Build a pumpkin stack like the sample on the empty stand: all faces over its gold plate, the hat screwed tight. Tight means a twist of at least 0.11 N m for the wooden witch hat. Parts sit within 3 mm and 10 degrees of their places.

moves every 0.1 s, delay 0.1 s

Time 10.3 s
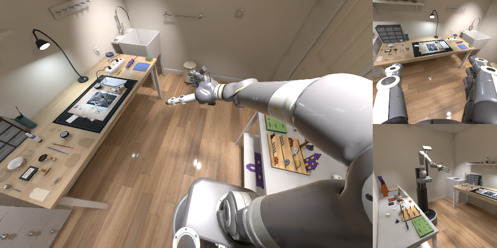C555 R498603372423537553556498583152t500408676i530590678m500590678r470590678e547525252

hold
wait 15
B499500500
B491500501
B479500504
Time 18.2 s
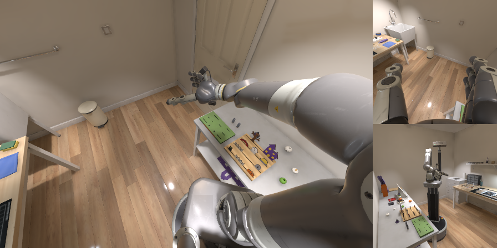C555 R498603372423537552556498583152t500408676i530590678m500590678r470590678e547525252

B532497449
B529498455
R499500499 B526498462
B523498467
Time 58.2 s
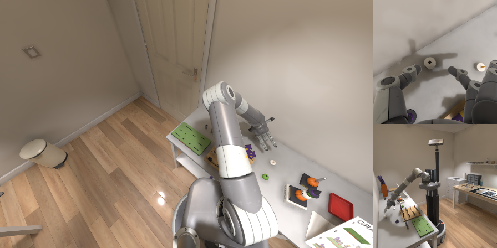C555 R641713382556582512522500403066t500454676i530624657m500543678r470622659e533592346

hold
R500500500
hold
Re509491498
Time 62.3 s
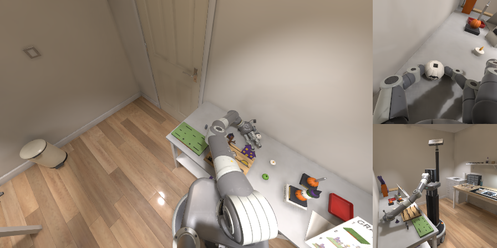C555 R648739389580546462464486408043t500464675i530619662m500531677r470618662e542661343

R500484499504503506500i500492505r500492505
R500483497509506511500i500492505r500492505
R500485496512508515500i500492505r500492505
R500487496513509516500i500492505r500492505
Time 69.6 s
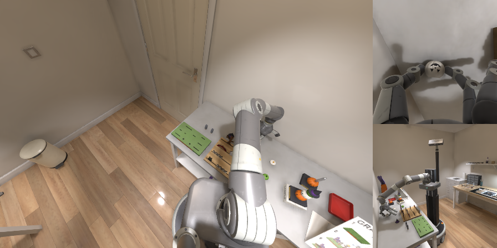C555 R648734382504600491413499451043t500465676i530622660m500532678r470621660e571613348

R504498495519501514500i500492506r500492506
R503499496520501514500i500492506r500492505
R503500496520501514500i500492505r500492505
R503502495519502514500t500512497i500492505m500480494r500493505
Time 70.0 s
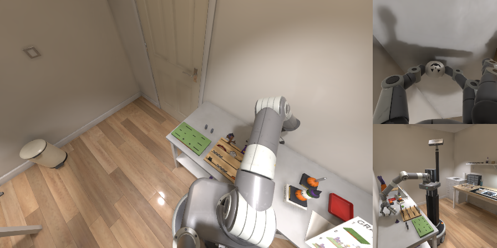C555 R649733381484597519413495451042t500466676i530612667m500532678r470611668e589602340

R503503495519502514500i500493504r500492505
R503505496519502514500i500493504r500494503
R503506497518502513500i500494503r500500499
R502508498513501509500i500495503r500500499
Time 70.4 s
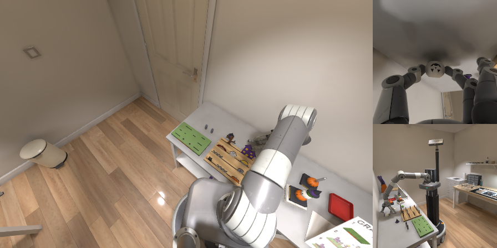C555 R649734380467583545413491452042t500466676i530604672m500532678r470601674e609604328

R501509498508501505500i500496502r500497501
R499506499i500496502r500494503
Ri500498501r500493503
hold
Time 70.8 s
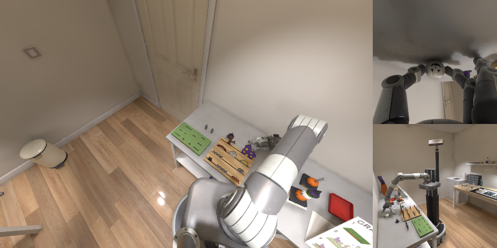C555 R650737379461573556413490452042t500466676i530598675m500532678r470599674e617610321

Ri500498500
Rt500509498i500499500m500485496
Rt500503499m500495499r500501500
Rt500499500i500502500m500501500
Rt500498500m500502500
Rt500497500m500503500
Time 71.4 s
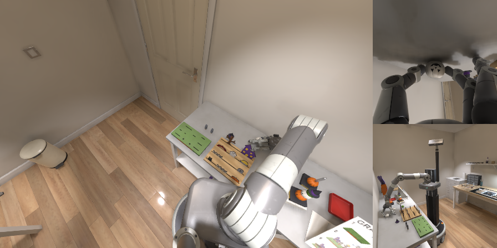C555 R650737379461573556413490452045t500465676i530597675m500533678r470596676e617610321

Rt500496500m500504500
Rt500489500i500512493m500510500r500514492
Ri500514491r500517491
Ri500521486r500520487
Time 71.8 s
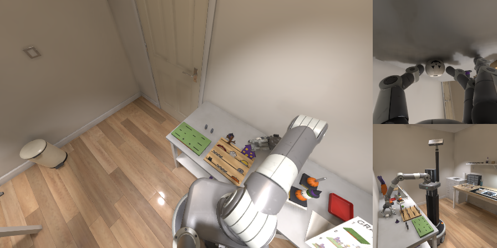C555 R650737379461573556413490452057t500459676i530603673m500540678r470601673e617610321

Ri500517487r500516489
R500498500i500513490m500501500r500512491
R500489500r500508493
R500480500500499500500r500504497
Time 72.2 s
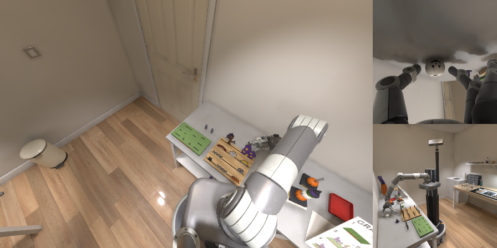C555 R650736379461573556413490452067t500454676i530622659m500544678r470622659e617610321

R500479500497493498500i500501499r500503497
R500483501494487495500
R499489503492482492500r500502498
R499492502491479490500
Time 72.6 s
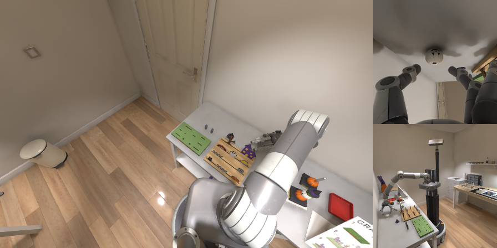C555 R650728379458578546420492441067t500454676i530624658m500544678r470624657e614604323

R499493501491478489500
R499493501492478488500
R498494501493478487500
R498494501494478487500
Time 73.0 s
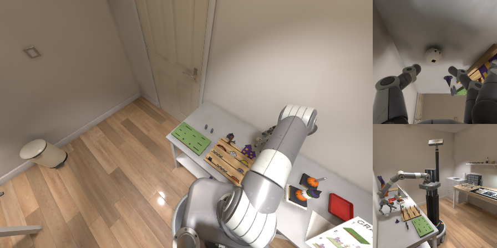C555 R649725379462590522442495418067t500454676i530624657m500544678r470625657e607603329

R497495501495478487500
R498495500496479486500
R497495499497479486500
R497495499497478486500
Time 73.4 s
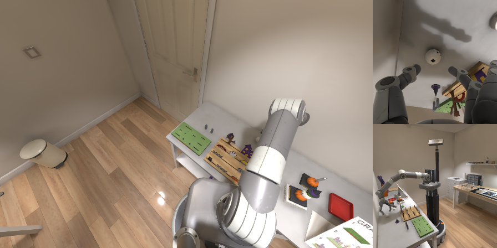C555 R649723379476597506472499404067t500454676i530624657m500544678r470625657e597599335

R497495499498478486500
R497496499500479486500
R497495498501479486500
R496495497502479486500
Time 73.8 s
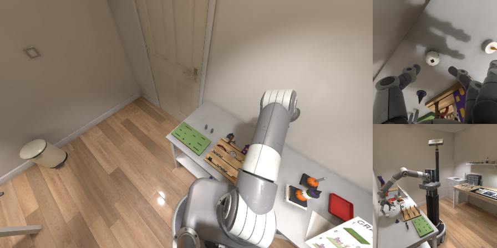C555 R648721378496600500505501400067t500454676i530624657m500544678r470625657e586591338

R496496497503479486500
R497497496504478486500
R497497496505478487500
R497497495506479488500
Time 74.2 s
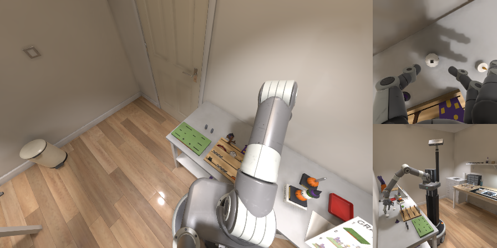C555 R647719377516598508539501408067t500454676i530624657m500544678r470625657e579581336

R497497494507480488500
R497498494507481489500
R498498495507483491500
R499498495507486493500
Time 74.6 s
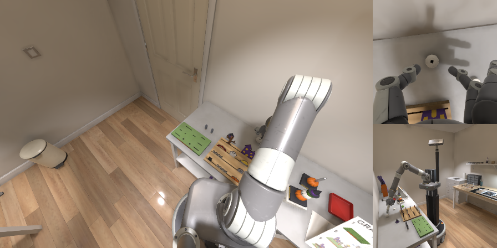C555 R646718375528593524565501424067t500454676i530624657m500544678r470625657e587570326

R499499495507487494500
R498499496507486494500e543501462
R498500495508485494500e543506460
R498502495508486496500e539510462
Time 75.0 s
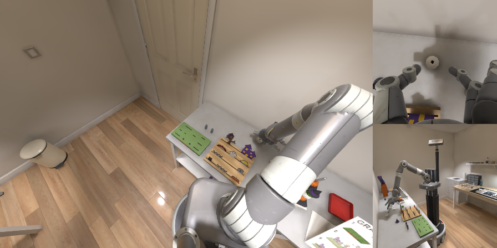C555 R645718373531587539580499440067t500454676i530624657m500544678r470625657e605568311

R499502496507489497500e531511469
R500502498504494499500e520508479
R500501499502498500500
R500501500
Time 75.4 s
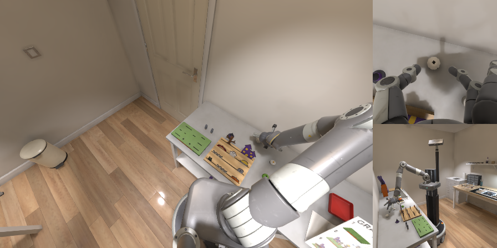C555 R645718372528582550587499451067t500454676i530624657m500544678r470625657e617571299

hold
hold
hold
R502510504
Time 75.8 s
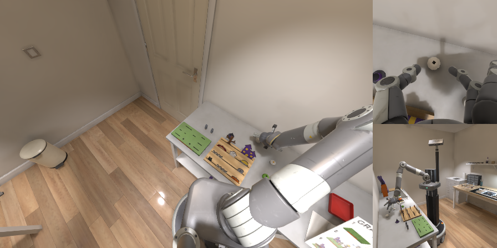C555 R645718372528582550587500451067t500454676i530624657m500544678r470625657e618571298

R504521508
R505528510
R505528510
R503524508
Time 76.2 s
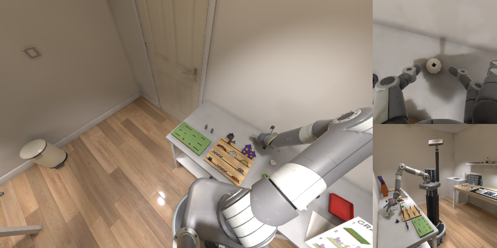C555 R647728375528582550587500451067t500454676i530624657m500544678r470625657e620579301

R502520507
R503516505
R502511504
R501505502
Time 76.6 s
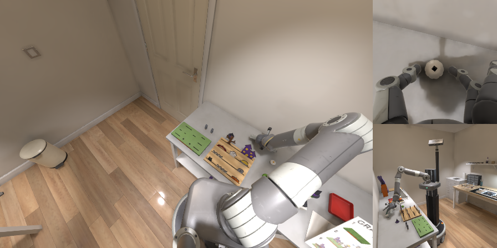C555 R648736378528582550587500451067t500454676i530624657m500544678r470625657e623588304

hold
hold
Rt500504500m500496500
R500500500t500505500m500495500
Rm500495500
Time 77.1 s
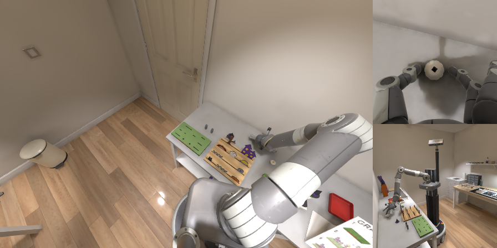C555 R648737379528582550587500451065t500455676i530624657m500543678r470625657e623589305

Rt500505500m500495500
Rt500505500m500495500
Rt500505500m500495500
Rt500505500m500495500
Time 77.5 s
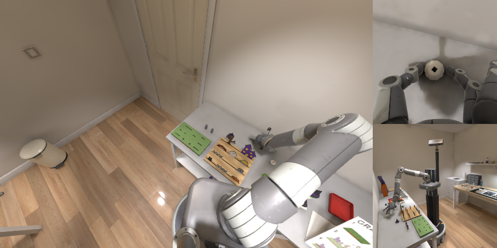C555 R648737379528582550587500451054t500460676i530624657m500537678r470625657e623589305

Rt500505500m500495500
Rt500505500m500494500
Rt500505500m500495500
Rt500503500m500495499r500499501
Rt500508498i500496504m500487496r500494505
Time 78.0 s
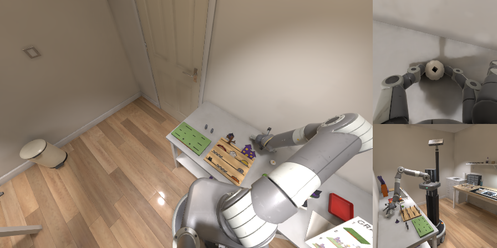C555 R648737379528582550587500451044t500465676i530624657m500532679r470625657e623589305

Rt500513496i500493506m500479493r500493506
Rt500515495i500493506m500477492r500493506
R500498500t500516496i500492506m500477493r500492506
R500491500t500515496i500492506r500492506
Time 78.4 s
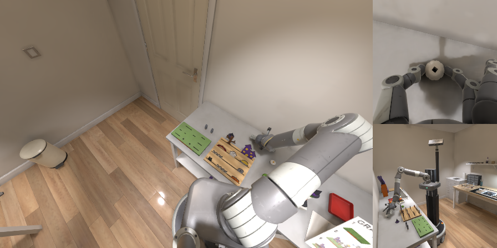C555 R648737379528582550587500451042t500466676i530618663m500531678r470618663e623589305

R500481499i500492506r500492506
R502468496500504500500i500492505r500492505
R506459491500508500500i500492505r500492505
R515456482500512500500i500493504r500492505
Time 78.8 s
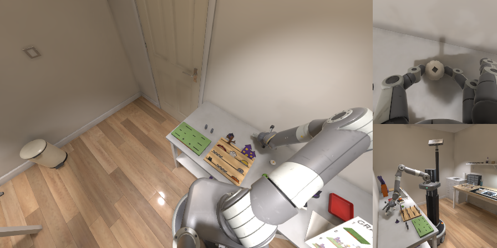C555 R649726378530582549585500448042t500466676i530608670m500531678r470608670e620582304

R523458471500516500500i500493504r500492504
R529464463499519501500
R533471459499521501500i500495503r500496502
R535476458500523500500i500496502r500495502
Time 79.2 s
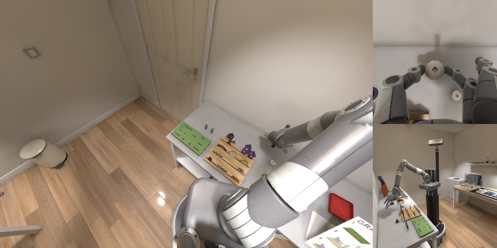C555 R660709364541582540570501428042t500466676i530601674m500531678r470599674e612565299

R536480456500524500500
R537483455499524499500
R537486455499524499500
R537489455499524500500i500498500
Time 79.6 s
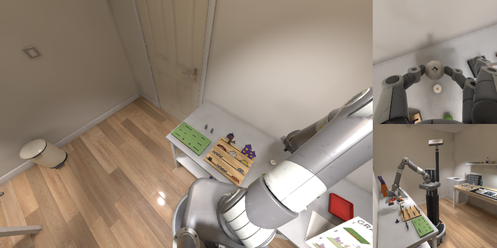C555 R676701344552582524540501408042t500466676i530598675m500531678r470595676e605557298

R538491454499523500500
R539493454499522499500
R538496454499520499500i500499501
R535498458499517500500
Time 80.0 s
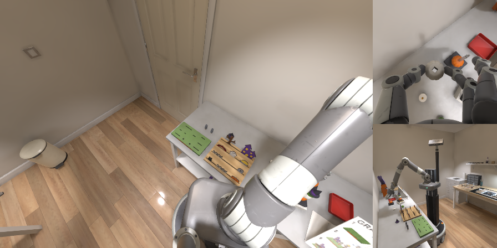C555 R693697324557582505507501400042t500466676i530596676m500531678r470595676e600558305

R531499463499513500500
R523500473499509499500
R515501480499506499500
R508501490
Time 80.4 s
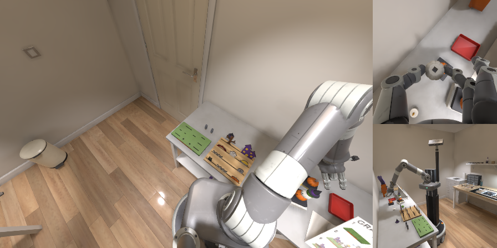C555 R705697309557582495490501401042t500466676i530595677m500531678r470595676e599565313

R502501497499501499500
hold
hold
R502500492
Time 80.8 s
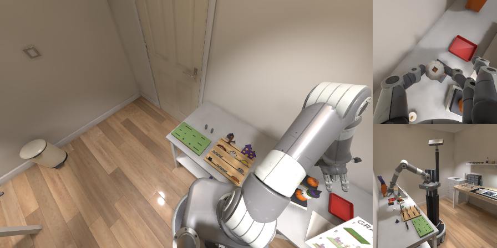C555 R706697307557582493488500401042t500466676i530595677m500531678r470595676e600567315

R503501485
R503503484500499500500
R503505487
R502508493
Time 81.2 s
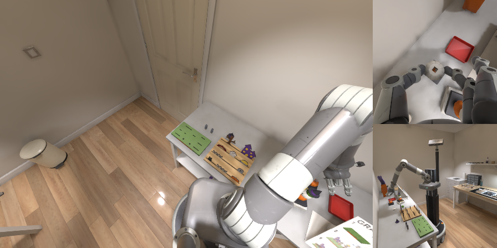C555 R707698302557582493489500401042t500466676i530595677m500531678r470595676e604565309

R500509497
R500509498
R500508499501500500500
hold
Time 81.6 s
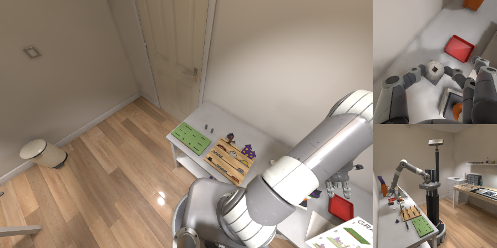C555 R708702300557582493489500401042t500466676i530595677m500531678r470595676e609565303

hold
hold
R499500500
hold
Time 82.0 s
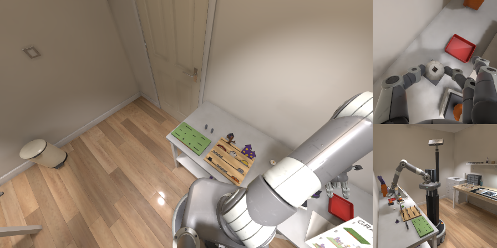C555 R708703300557582494489500401042t500466676i530595677m500531678r470595676e611566301

R500501500
R500502500
R500503500
R500503499
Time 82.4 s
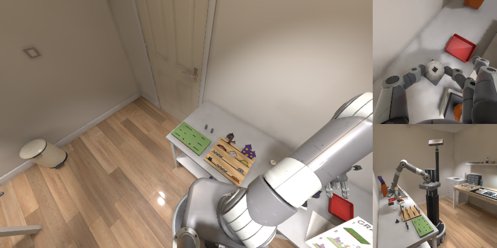C555 R707703300557582494489500401042t500466676i530595677m500531678r470595676e611566301

R500502500
R500502500
R499503501
R499503500
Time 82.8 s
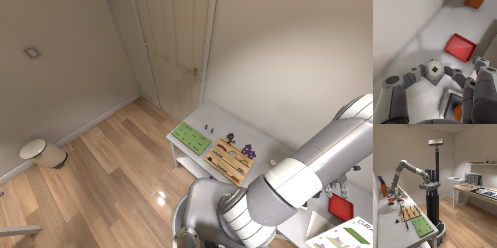C555 R708705300557582494489500401042t500466676i530595677m500531678r470595676e612566300

R500503500
R500502500
R500501500
hold
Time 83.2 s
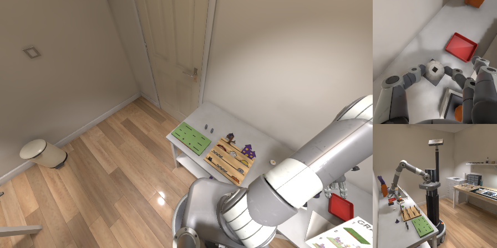C555 R707706300557582494489500401042t500466676i530595677m500531678r470595676e613567300

hold
R500506500
R500514500
R500520500
R500522500
